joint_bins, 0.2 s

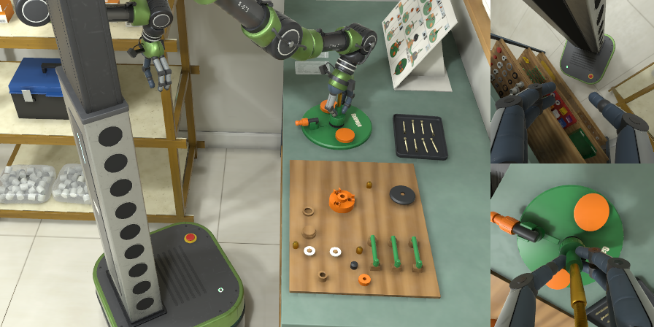R joints -11 35 38 -4 -110 -8, 575 -132 917, 4 3 -100, 95 30 5, 12, tips 0 -15 144, 12 13 147, -12 13 146. L joints -6 -48 128 -15 -95 -74, 116 190 961, -9 -39 -92, -24 90 -36, 49, tips 0 34 146, 12 -32 146, -12 -33 147. Torso joints 825. Base. Camera -351 -1330 2118, 33 64 -69, 89 -46 -1

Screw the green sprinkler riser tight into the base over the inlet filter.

123 133 119 110 129 108 22 128 120 130 128 137 131 128 135 130 129 128 128 128 128 127 101 128 128 128 128 128 128 128 128 128 128 128 128 128
